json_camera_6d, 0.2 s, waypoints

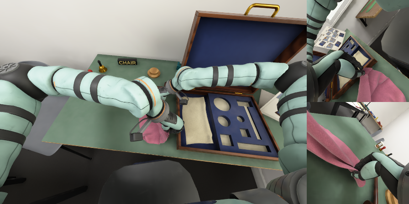R 24 2 533, -3 52 85, -99 -10 3, 0, tips 15 33 105, 18 45 104, 4 43 103. L 59 102 368, -4 52 85, -99 -11 2, 0, tips 14 -31 105, 17 -44 104, 3 -42 102. Base. Head -7 44. Camera 487, 3 -52 -85
{"right": {"position": [0.024, 0.002, 0.533], "rotation": [-0.103, 0.846, -0.523, -0.994, -0.104, 0.028], "gripper": 0.000, "thumb": [0.015, 0.033, 0.105], "index": [0.018, 0.045, 0.104], "middle": [0.004, 0.043, 0.103]}, "left": {"position": [0.059, 0.102, 0.368], "rotation": [-0.105, 0.846, -0.523, -0.994, -0.109, 0.024], "gripper": 0.000, "thumb": [0.014, -0.031, 0.105], "index": [0.017, -0.044, 0.104], "middle": [0.003, -0.042, 0.102]}, "base": [0.000, 0.000, 0.000], "head": [-0.125, 0.769]}

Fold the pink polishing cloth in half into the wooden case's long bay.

{"right": {"position": [0.027, 0.001, 0.532], "rotation": [-0.103, 0.846, -0.523, -0.994, -0.103, 0.029], "gripper": 0.000, "thumb": [0.016, 0.036, 0.104], "index": [0.017, 0.042, 0.103], "middle": [0.004, 0.042, 0.103]}, "left": {"position": [0.074, 0.109, 0.375], "rotation": [-0.104, 0.847, -0.521, -0.994, -0.105, 0.028], "gripper": 0.000, "thumb": [0.015, -0.035, 0.104], "index": [0.017, -0.042, 0.103], "middle": [0.003, -0.042, 0.102]}, "base": [0.000, 0.000, 0.000], "head": [-0.126, 0.769]}
